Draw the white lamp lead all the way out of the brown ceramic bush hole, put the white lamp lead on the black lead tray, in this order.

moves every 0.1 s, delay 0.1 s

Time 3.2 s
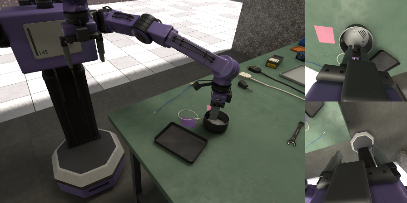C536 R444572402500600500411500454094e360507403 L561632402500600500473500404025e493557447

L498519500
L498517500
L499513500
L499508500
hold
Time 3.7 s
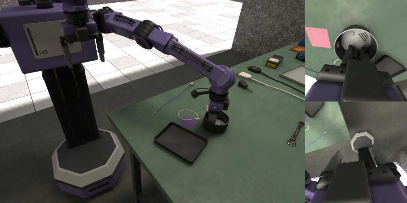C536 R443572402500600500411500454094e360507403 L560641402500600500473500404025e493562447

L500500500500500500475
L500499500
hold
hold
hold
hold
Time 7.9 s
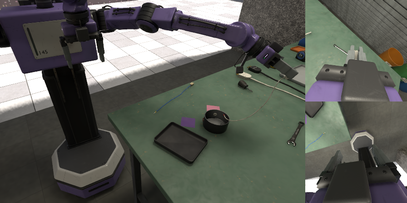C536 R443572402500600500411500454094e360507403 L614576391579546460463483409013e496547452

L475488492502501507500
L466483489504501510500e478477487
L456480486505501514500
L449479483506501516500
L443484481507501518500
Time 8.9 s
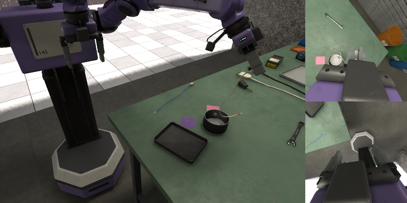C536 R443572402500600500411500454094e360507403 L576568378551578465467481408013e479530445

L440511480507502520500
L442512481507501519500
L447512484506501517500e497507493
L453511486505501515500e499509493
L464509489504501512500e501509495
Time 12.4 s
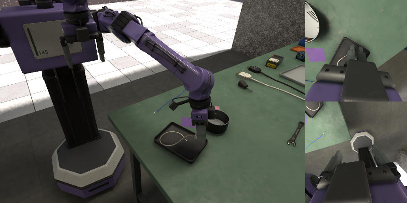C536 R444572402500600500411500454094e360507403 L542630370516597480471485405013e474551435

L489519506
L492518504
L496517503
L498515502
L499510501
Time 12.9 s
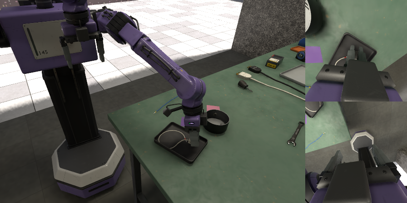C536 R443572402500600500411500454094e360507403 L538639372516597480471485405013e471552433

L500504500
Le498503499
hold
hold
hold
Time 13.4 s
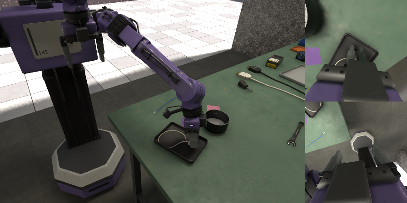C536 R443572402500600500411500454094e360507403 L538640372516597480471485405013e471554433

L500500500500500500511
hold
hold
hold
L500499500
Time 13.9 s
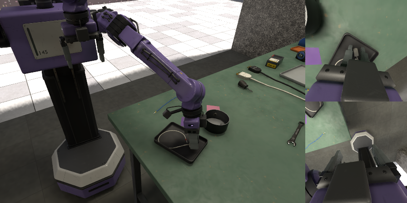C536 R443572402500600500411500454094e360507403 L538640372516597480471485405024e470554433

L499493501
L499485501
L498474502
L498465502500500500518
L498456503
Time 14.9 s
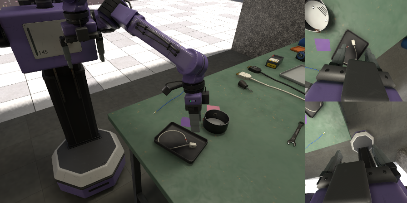C536 R443572402500600500411500454094e360507403 L537615374516596479472484405060e465538434

R500500500 L499487501
hold
hold
L500500500
hold
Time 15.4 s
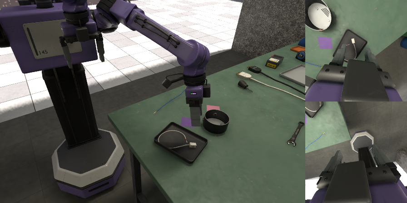C536 R443572402500600500411500454094e360507403 L536610374515597479472484405060e464535435

hold
hold
hold
hold
hold
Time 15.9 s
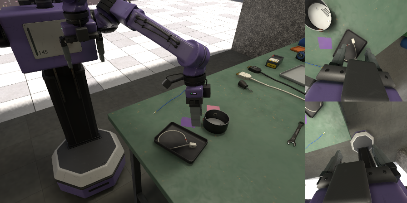C536 R443572402500600500411500454094e360507403 L537611374515597479472484405060e464535435

hold
hold
hold
hold
hold
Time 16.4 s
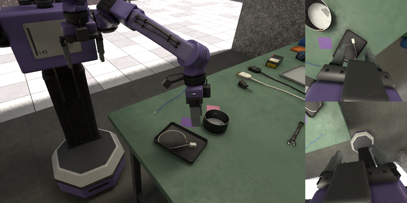C536 R443572402500600500411500454094e360507403 L536611374515597479472484405060e464535435

done
